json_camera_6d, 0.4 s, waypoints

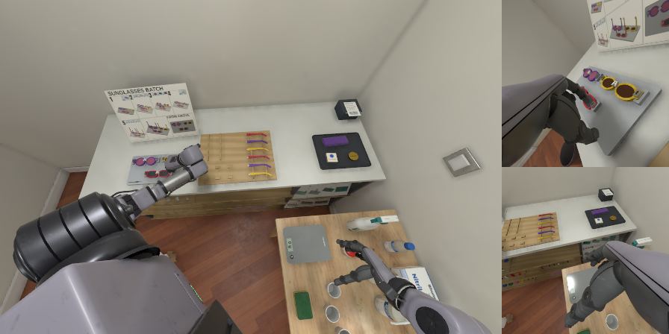R 268 282 512, -57 38 73, 44 -61 66, 96, tips 15 -12 123, 26 105 124, 5 106 125, -16 106 122, -40 102 103. L -382 6 899, -18 50 85, 97 26 5, 32, tips 15 -14 124, 23 -80 126, 5 -43 74, -11 -40 66, -27 -37 59. Base. Head 46 65. Camera 1727, 0 -42 -91
{"right": {"position": [0.268, 0.282, 0.512], "rotation": [-0.695, -0.697, -0.178, 0.443, -0.610, 0.657], "gripper": 0.096, "thumb": [0.015, -0.012, 0.123], "index": [0.026, 0.105, 0.124], "middle": [0.005, 0.106, 0.125], "ring": [-0.016, 0.106, 0.122], "little": [-0.040, 0.102, 0.103]}, "left": {"position": [-0.382, 0.006, 0.899], "rotation": [0.190, -0.826, 0.530, 0.965, 0.255, 0.052], "gripper": 0.032, "thumb": [0.015, -0.014, 0.124], "index": [0.023, -0.080, 0.126], "middle": [0.005, -0.043, 0.074], "ring": [-0.011, -0.040, 0.066], "little": [-0.027, -0.037, 0.059]}, "base": [0.000, 0.000, 0.000], "head": [0.794, 1.137]}

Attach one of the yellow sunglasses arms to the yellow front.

{"right": {"position": [0.267, 0.282, 0.512], "rotation": [-0.694, -0.697, -0.180, 0.443, -0.610, 0.657], "gripper": 0.096, "thumb": [0.015, -0.012, 0.123], "index": [0.026, 0.105, 0.124], "middle": [0.005, 0.106, 0.125], "ring": [-0.016, 0.106, 0.122], "little": [-0.040, 0.102, 0.103]}, "left": {"position": [-0.343, 0.005, 0.899], "rotation": [0.268, -0.783, 0.561, 0.938, 0.345, 0.034], "gripper": 0.015, "thumb": [0.015, -0.025, 0.124], "index": [0.023, -0.068, 0.126], "middle": [0.005, -0.043, 0.074], "ring": [-0.011, -0.040, 0.066], "little": [-0.027, -0.037, 0.059]}, "base": [0.000, 0.000, 0.000], "head": [0.794, 1.137]}
